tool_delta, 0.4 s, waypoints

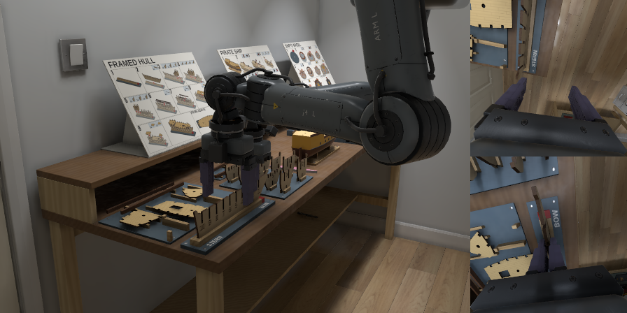R 36 406 1110, 0 100 -1, 86 0 -52, 9. L -17 335 873, 0 100 0, 86 0 -50, 84. Base. Camera 1277, 0 28 96, 100 1 0

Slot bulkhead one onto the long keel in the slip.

R500500488500500500507 L500500500500500500460 B500500500
